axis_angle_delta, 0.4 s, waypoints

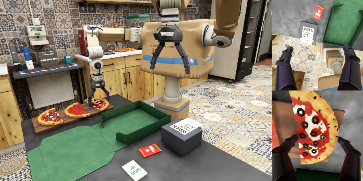R 379 -301 31, 5 -1 -100, -98 17 -5, 101, tips 0 -60 146, 0 58 147. L 414 199 312, 0 0 -100, 0 -100 0, 126, tips 0 75 146, 0 -74 147. Base. Camera 983 516 465, -71 -61 -35, -63 77 -4

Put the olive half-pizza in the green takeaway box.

right position: -0.3 0.0 -0.1; rotation: 0.12 0.99 0.01 0.4; gripper: 8.4; thumb: 0.0 0.7 0.1; index: 0.0 -1.1 0.1
left position: 0.0 0.0 0.0; rotation: -0.49 -0.87 0.03 0.1
base: 0.0 0.0 0.0
